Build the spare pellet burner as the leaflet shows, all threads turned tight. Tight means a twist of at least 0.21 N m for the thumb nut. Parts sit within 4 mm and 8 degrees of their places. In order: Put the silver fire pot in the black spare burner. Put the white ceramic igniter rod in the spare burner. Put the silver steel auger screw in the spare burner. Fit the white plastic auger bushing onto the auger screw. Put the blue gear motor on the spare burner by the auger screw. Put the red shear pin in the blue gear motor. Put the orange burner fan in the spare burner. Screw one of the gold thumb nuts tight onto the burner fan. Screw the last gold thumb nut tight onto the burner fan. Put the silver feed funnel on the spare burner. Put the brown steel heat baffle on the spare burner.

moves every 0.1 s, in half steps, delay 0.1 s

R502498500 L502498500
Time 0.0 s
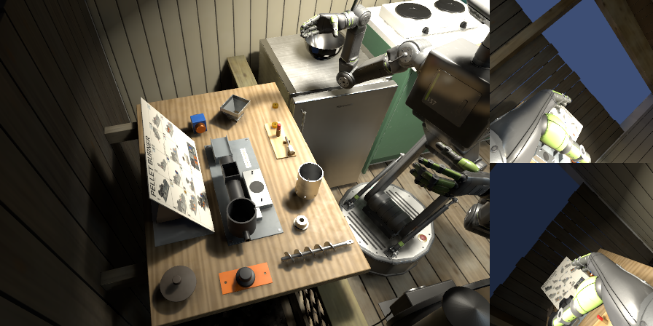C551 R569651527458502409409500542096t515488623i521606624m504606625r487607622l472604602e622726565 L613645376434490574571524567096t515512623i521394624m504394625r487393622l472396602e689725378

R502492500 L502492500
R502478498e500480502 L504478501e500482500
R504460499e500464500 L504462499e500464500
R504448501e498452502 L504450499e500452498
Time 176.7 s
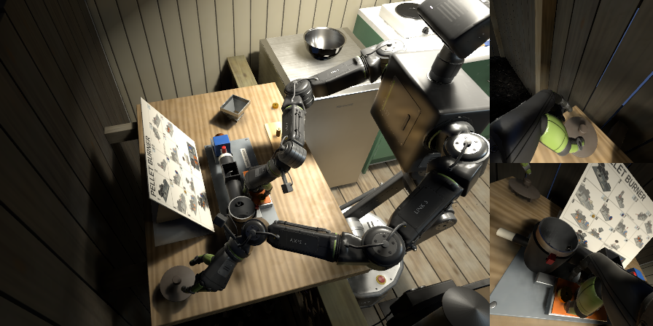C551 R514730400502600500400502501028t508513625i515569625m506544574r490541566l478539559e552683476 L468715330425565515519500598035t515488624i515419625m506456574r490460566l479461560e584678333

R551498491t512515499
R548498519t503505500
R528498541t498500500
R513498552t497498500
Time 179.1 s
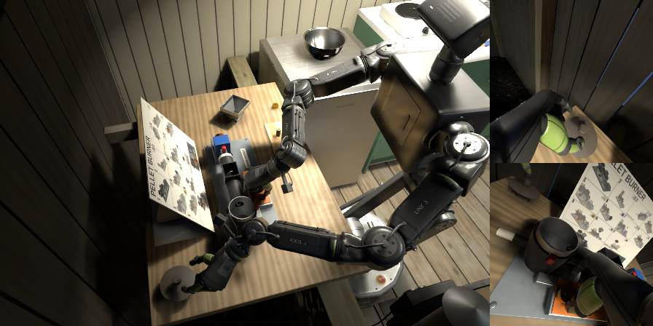C551 R515730399502600499400502501024t512517625i515569625m506544574r490541566l478539559e552683476 L468715330425565515519500598035t515488624i515419625m506456574r490460566l479461560e584678333

R549498491t514514499
R548500519t503505500
R528498541t498500500
R513498552t496498501
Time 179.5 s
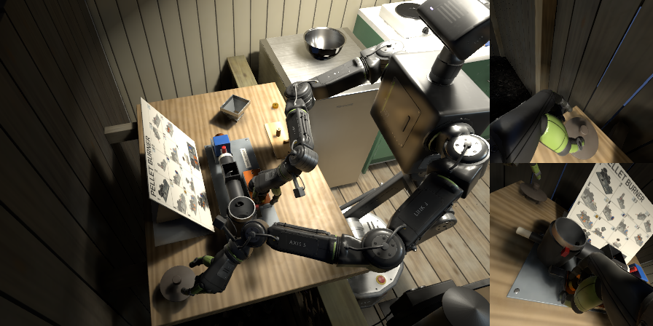C551 R522730400501600498400501501018t518526624i517575626m506544574r490541566l478539559e552685479 L467716329426565515519499598035t515488624i515419625m506456574r490460566l479461560e584678333

R506500557t497498500
R508498537i499488499
Ri500490499
Ri500498500
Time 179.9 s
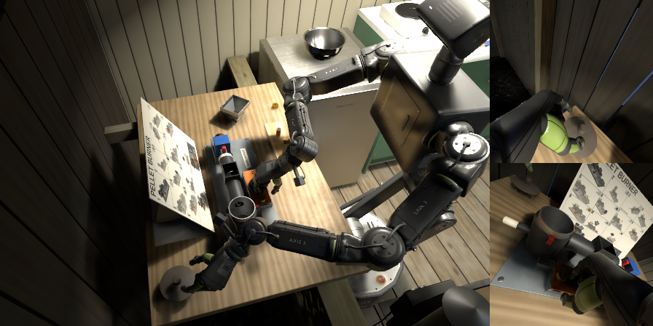C551 R523730409501600499400501502016t515524624i515568625m506544574r490541566l478539559e552685486 L468715331425565515519500598035t515488624i515419625m506456574r490460566l479461560e584678333

R500500498i500501500
hold
hold
hold
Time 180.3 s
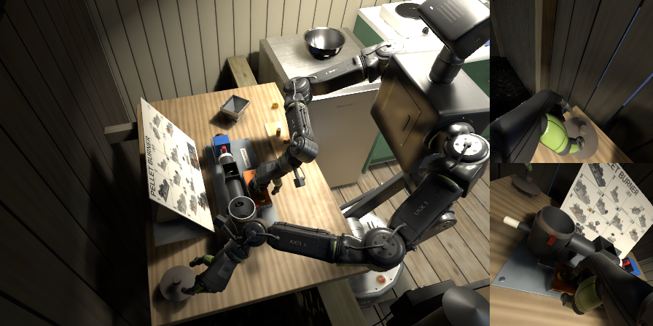C551 R522730408502600499400502502017t515524624i515569625m506544574r490541566l478539559e552685485 L468715330426565515519500598035t515488624i515419625m506456574r490460566l479461560e584678333

R502498504
hold
hold
R470498501
R444498499e493482487
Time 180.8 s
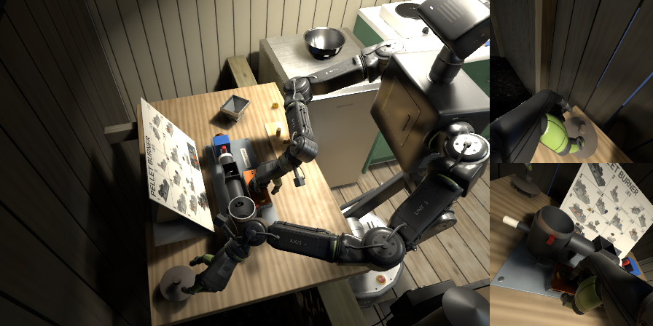C551 R522730408502600499400502502017t515524624i515569625m506544574r490541566l478539559e552685485 L468715330426565515519500598035t515488624i515419625m506456574r490460566l479461560e584678333

R453498483
R479498468
R494496455
R505496452t509505500
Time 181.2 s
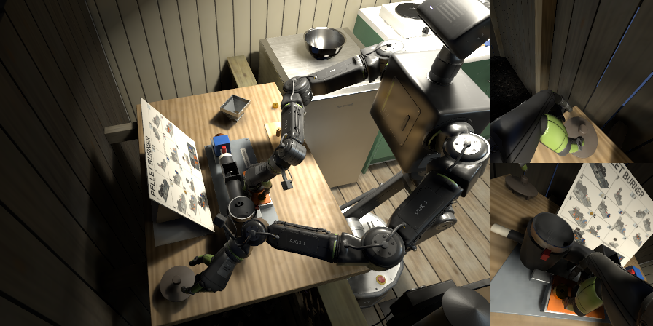C551 R514731403503600500400503502025t504516624i515568625m506544574r490541566l478539559e552683479 L468715330425565515519500598035t515488624i515419625m506456574r490460566l479461560e584678333

R530496463t515511501
R550498487t513515500
R548498519t503506500
R528496543t498500500
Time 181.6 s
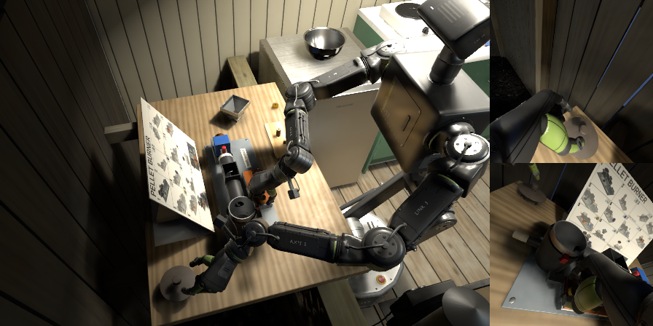C551 R520731398502600500400502501015t519526625i515569625m506544574r490541566l478539559e553685477 L467716329426565515519499598035t515488624i515419625m506456574r490460566l479461560e584678333

R513496552500500500500t496497500e494500544
R502500557i499493499
R476500536i499488499
R449498509i500491499
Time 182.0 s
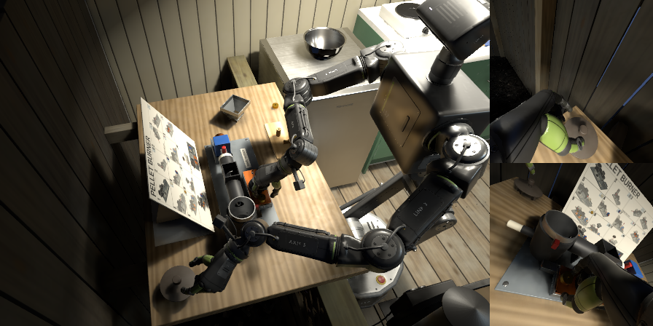C551 R520730408501600499400501501017t515524625i515570626m506544574r490541566l478539559e551685486 L468715330425565515519500598035t515488624i515419625m506456574r490460566l479461560e584678333

R454498481i500498500
R478498462i500501500
R494498455
R505498452t509505500
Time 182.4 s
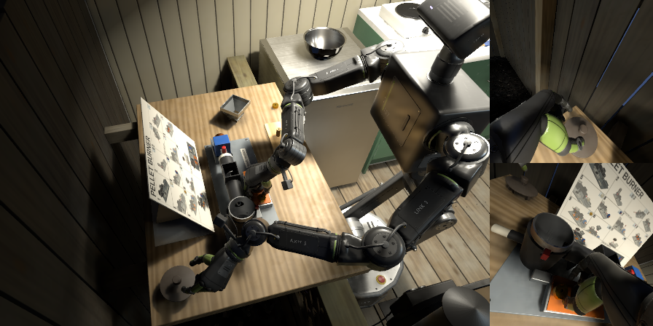C551 R514731403502600500400502501025t503516624i515568625m506544574r490541566l478539559e552683479 L468715330426565515519500598035t515488624i515419625m506456574r490460566l479461560e584678333

R529496467t515511500e505498470
R551498489t513515499e502504496
R546498519t504506500
R528498541t499500500
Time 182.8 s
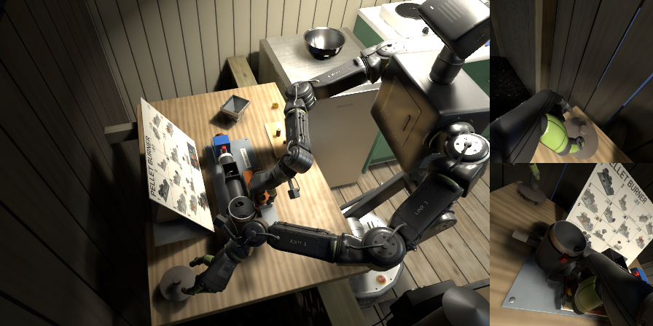C551 R521731398502600500400502501015t518526624i515569625m506544574r490541566l478539559e552684477 L467716329426565515519499598035t515488624i515419625m506456574r490460566l479461560e584678333

R513498552t497498501
R502500557t497498500
R476500538i499488498
R449498511t499499500i500491499
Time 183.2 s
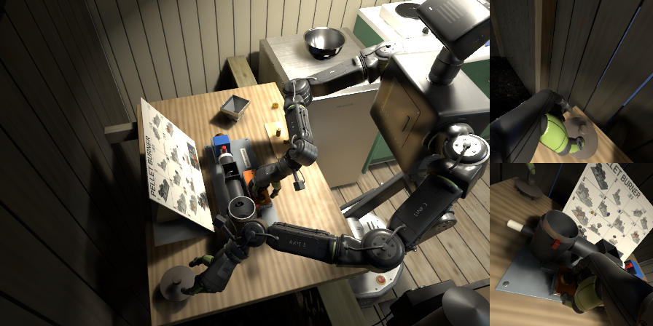C551 R521730408501600499400501501018t516525625i515572626m506544574r490541566l478539559e552685486 L467715330426565515519500598035t515488624i515419625m506456574r490460566l479461560e584678333

R454498481i500498500
R478498462i500501500e500486458
R494498455
R505496452t510505500
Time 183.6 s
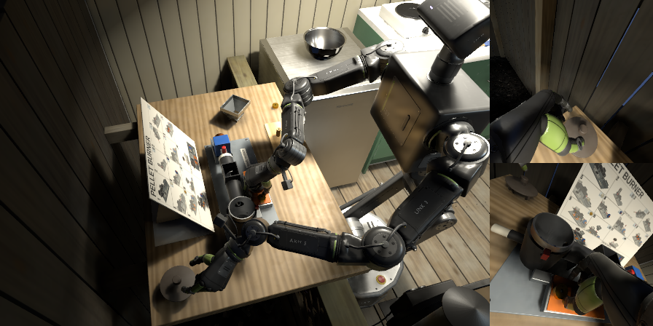C551 R513731404502600500400502502022t504518624i515568625m506544574r490541566l478539559e552683479 L468715330426565515519500598035t515488624i515419625m506456574r490460566l479461560e584678333

R530496465t515510500
R549498489t514515499
R546500519t503505499
R528498541t498500500
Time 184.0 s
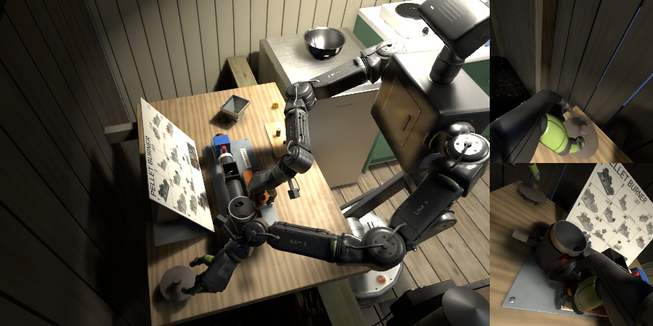C551 R520731398502600500400502501015t519526624i515569625m506544574r490541566l478539559e553684477 L467716329426565515519499598035t515488624i515419625m506456574r490460566l479461560e584678333

R513498552
R502500557t497498500e494498542
R477498534i499488499e494490523
R449498509t499499500e494486495
